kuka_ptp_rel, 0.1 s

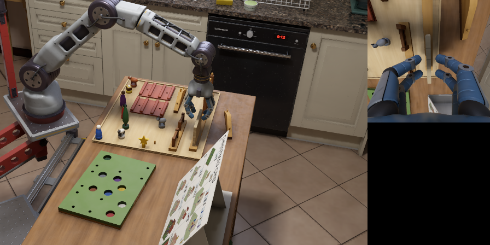R joints 48 38 75 0 67 -2, 731 -487 131, 0 0 -100, 70 -71 0, 28, tips 18 -22 146, 18 22 147, -18 22 147, -18 -22 147. Torso joints 383. Base. Camera -266 -1791 1253, 47 66 -58, 83 -55 5

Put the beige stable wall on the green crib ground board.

PTP_REL {A1 0.06, A2 0.45, A3 0.70, A4 0.00, A5 -1.15, A6 -0.06}
GRIP(21.4)
SET_thumb({thumb_x 0.0, thumb_y 2.5, thumb_z 0.0})
SET_index({index_x 0.0, index_y -2.6, index_z 0.0})
SET_middle({middle_x 0.0, middle_y -2.6, middle_z 0.0})
SET_ring({ring_x 0.0, ring_y 2.6, ring_z 0.0})
